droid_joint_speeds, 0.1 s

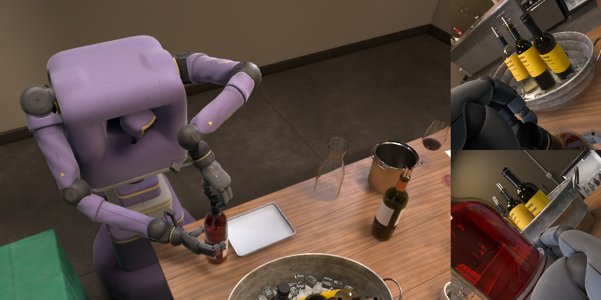R joints 50 1 -71 55 60 15 71, 590 136 866, 11 99 -1, 99 -11 1, 63, tips 17 2 105, 26 81 106, 7 81 106. L joints 118 22 -108 91 73 -85 98, 592 133 1050, -1 0 -100, -88 -48 1, 24, tips 15 -18 105, 26 -57 106, 7 -57 106. Torso joints 316. Camera 1294 -177 1948, -66 32 -68, 43 90 0

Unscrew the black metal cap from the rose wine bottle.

[0.00, 0.00, 0.00, 0.00, 0.00, 0.00, 0.00, 0.41, 0.000, 0.000, 0.000, 0.000, 0.000, 0.000, 0.000, 0.000, 0.000, -0.15, -0.58, 0.03, -0.86, 0.43, -0.95, 1.19, 0.90, 0.002, -0.020, -0.010, 0.000, 0.000, 0.000, 0.000, 0.010, 0.000, 0.000]
